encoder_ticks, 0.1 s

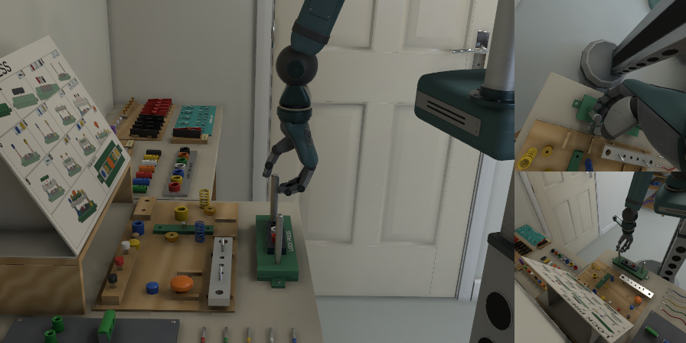R joints -67 45 116 20 -168, 257 406 109, 35 49 -80, -46 -65 -60, 25, tips 15 26 124, 24 67 125, 6 67 125. Torso joints 770. Base. Camera -768 759 558, 89 -27 -37, -28 -96 3
1288,2554,3363,2273,138,25,15,26,124,24,67,125,6,67,125,770,0,0,2048

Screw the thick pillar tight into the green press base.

1288,2555,3363,2273,139,17,15,30,124,24,62,125,6,63,125,770,0,0,2048
